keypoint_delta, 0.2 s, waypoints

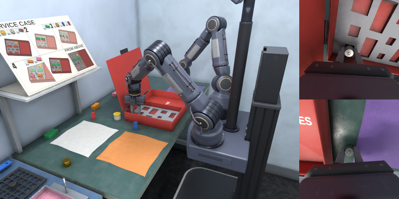R 227 628 1423, 0 100 0, 27 0 96, 27. L -95 616 1128, 0 100 0, 96 0 -28, 27. Base. Camera 657, -1 42 91, 100 3 0

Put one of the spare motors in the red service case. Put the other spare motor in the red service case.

R500501500501499505499499496 L500505499495499502504499499 B500500500
